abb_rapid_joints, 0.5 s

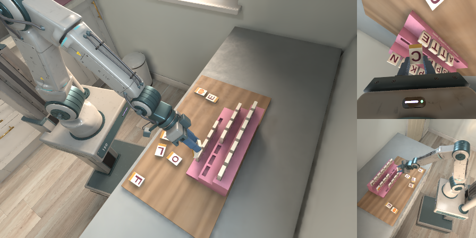R joints -16 14 -18 127 1 -2 -31, 580 -19 145, 65 -8 -76, -36 85 -39, 35. Torso joints 512. Base. Camera 670 -281 718, -26 50 -83, 95 30 -11
MoveAbsJ [-16.1,14.4,-18.3,127.5,1.4,-1.8,-31.5], vmax, fine, tool0;
g_MoveTo 34.8;
Set_torso [512.2];
Set_base [0.0,0.0,0.0];

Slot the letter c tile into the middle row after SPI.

MoveAbsJ [-23.4,23.3,-18.8,125.9,25.8,-25.1,-11.7], vmax, fine, tool0;
g_MoveTo 25.8;
